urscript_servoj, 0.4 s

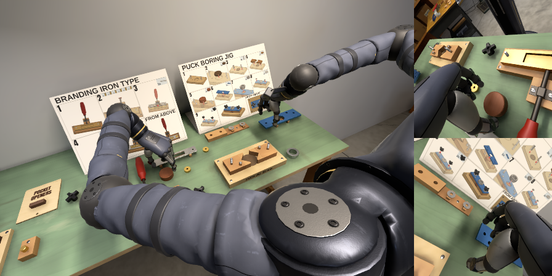R joints 90 42 -99 124 48 -81 90, 497 -122 988, 0 0 -100, 100 -6 0, 47, tips 15 4 124, 15 88 126, 6 44 74, -10 40 66, -22 39 60. L joints 69 41 -68 60 106 -106 -114, 534 299 934, 0 0 -100, 70 71 0, 42, tips 15 -8 124, 15 -85 126, 7 -43 74, -10 -40 66, -21 -40 60. Torso joints 726. Base. Camera 45 340 1454, 68 -30 -67, -48 -88 -9
servoj([1.5730, 0.7375, -1.7202, 2.1564, 0.8429, -1.4199, 1.5794]) # right
rq_move(130) # right
set_thumb([0.015, 0.004, 0.124]) # right
set_index([0.015, 0.088, 0.126]) # right
set_middle([0.006, 0.044, 0.074]) # right
set_ring([-0.010, 0.040, 0.066]) # right
set_little([-0.022, 0.039, 0.060]) # right
servoj([1.2038, 0.7225, -1.1817, 1.0533, 1.8454, -1.8512, -1.9912]) # left
rq_move(144) # left
set_thumb([0.015, -0.008, 0.124]) # left
set_index([0.015, -0.085, 0.126]) # left
set_middle([0.007, -0.043, 0.074]) # left
set_ring([-0.010, -0.040, 0.066]) # left
set_little([-0.021, -0.040, 0.060]) # left
set_torso([0.726])
set_base([0.000, 0.000, 0.0000])

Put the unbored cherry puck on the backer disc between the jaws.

servoj([1.5968, 0.9731, -1.7027, 2.0865, 0.9094, -1.2521, 1.3092]) # right
rq_move(131) # right
set_little([-0.021, 0.039, 0.059]) # right
servoj([1.2035, 0.7228, -1.1817, 1.0548, 1.8446, -1.8502, -1.9901]) # left
set_index([0.015, -0.086, 0.126]) # left
set_middle([0.007, -0.044, 0.073]) # left
set_little([-0.021, -0.040, 0.059]) # left
set_base([0.000, 0.000, 0.0004])
